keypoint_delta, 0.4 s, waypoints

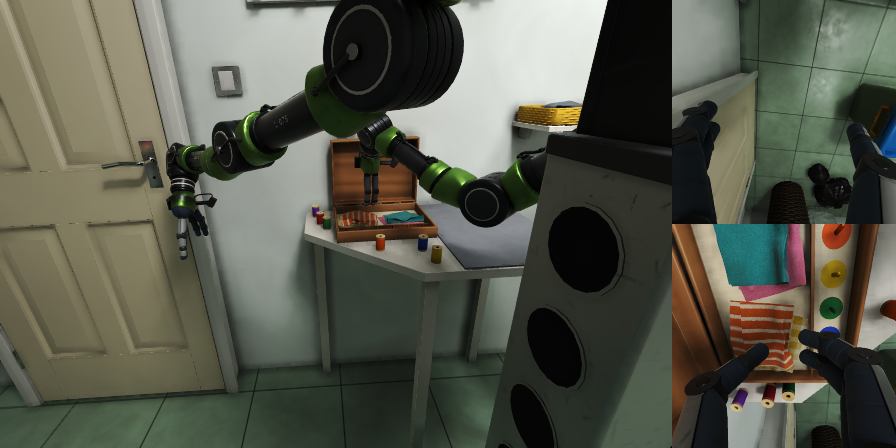R 93 316 960, -1 100 9, 5 9 -99, 30, tips 0 -24 146, 12 23 147, -12 23 147. L -423 382 816, 0 100 0, 7 0 -100, 126, tips 0 75 145, 12 -74 147, -12 -74 147. Base. Camera 1200, -1 39 92, 100 4 0

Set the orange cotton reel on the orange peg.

R518514353502505494504496462t500492500i500508500m500508500 L500500500 B500500500
